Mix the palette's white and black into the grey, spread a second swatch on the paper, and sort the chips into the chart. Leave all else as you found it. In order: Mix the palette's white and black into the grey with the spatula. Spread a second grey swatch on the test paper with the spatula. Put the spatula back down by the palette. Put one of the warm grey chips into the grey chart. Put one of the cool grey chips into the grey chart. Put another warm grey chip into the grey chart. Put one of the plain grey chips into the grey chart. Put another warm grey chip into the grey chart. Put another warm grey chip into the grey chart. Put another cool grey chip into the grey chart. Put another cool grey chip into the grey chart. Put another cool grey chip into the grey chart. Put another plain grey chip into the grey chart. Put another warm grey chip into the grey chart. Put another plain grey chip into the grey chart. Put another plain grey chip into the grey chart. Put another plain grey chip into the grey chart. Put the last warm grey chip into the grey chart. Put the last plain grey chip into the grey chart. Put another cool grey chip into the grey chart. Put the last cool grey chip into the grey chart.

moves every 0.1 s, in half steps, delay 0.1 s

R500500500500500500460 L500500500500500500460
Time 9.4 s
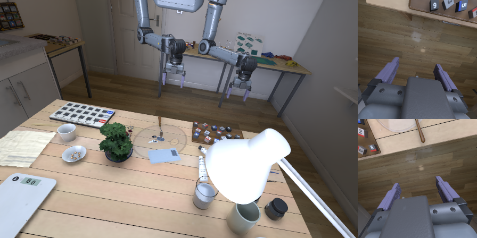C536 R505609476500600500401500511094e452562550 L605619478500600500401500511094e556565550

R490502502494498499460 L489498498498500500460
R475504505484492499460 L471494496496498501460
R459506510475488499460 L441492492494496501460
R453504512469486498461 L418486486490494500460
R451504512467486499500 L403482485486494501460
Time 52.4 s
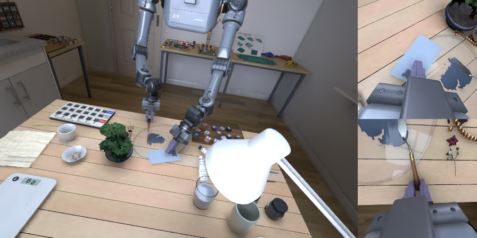C536 R476652439494599487401493490016e447585528 L506651382452577458435501576000e568574480

R575502498
R573500507501500498500
R557500516501500496500
R537502520501500496500
R517502514
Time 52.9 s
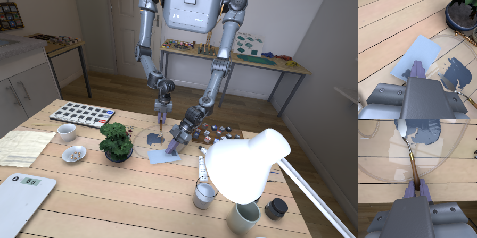C536 R494652440495599487401494490016e453584524 L506651382452577459435501576000e568574480

hold
R500500500
hold
R496500501
R480500502500496500500
R461500502501492502500
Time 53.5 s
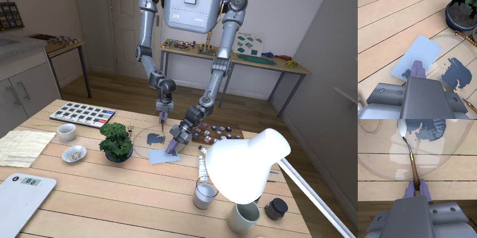C536 R495652441496599487401495490016e454584524 L506651382452577458435501576000e568574480

R457502503502494501500
R465502502502496501500
R472500504
R474500504
R476502503502500499500
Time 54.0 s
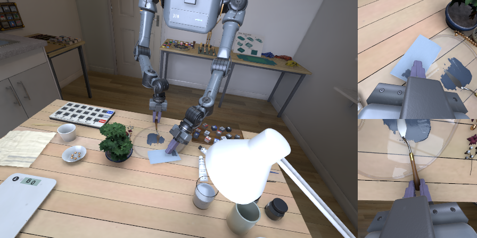C536 R485652441495599488401494485016e451585527 L506651382452577458435501576000e568574480

R475500501
R475500501
R474502504
R474502504502500499500
R476500503
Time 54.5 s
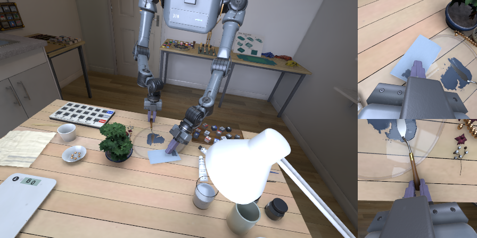C536 R478652442496599489401494485016e449585529 L506651382452577458435501576000e568574480

R484500503
R489500504
hold
R498500501
hold
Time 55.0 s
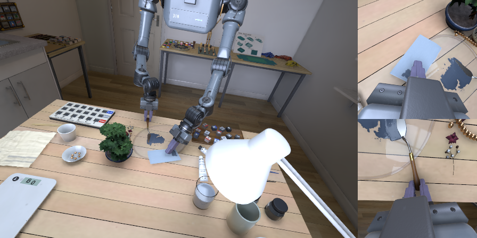C536 R473652442496599490401495485016e448585530 L506651382452577458435501576000e568574480

hold
R500486500
R501472498501500502500
R510474486501498504500
R520484469501494504500
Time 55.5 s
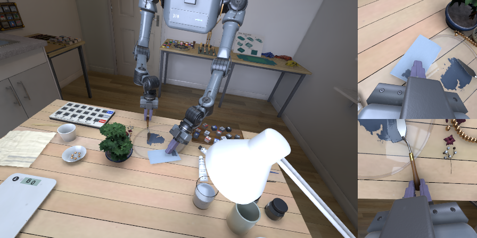C536 R474649442496599490401494485016e450586530 L506651382452577458435501576000e568574480

R528492448501490504500
R538498434499488502500
R540500427499488502500
R540500431499488504500
R529502445497490503500
